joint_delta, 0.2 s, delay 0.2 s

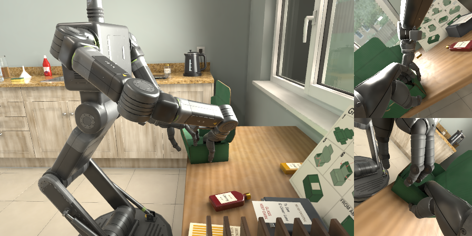R joints 62 25 -84 64 107 -66 -87, 453 -81 779, 0 0 -100, -40 92 0, 8, tips 15 44 122, 20 67 125, 4 66 124, -12 64 121, -27 86 110. L joints 30 -2 -82 98 -31 -100 82, 366 -105 843, 38 3 -93, -92 -11 -38, 52, tips 15 -14 124, 21 -80 126, 4 -81 125, -12 -80 121, -28 -82 109. Torso joints 338. Base. Camera 524 -955 1216, -21 93 -29, 98 21 -3

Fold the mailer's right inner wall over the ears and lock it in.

R501498500499501499501493t502512495i501491497m500498499r500498500l500503499 L493504506483519519505497t500499500m500506502r500500500l500500500 B500500500
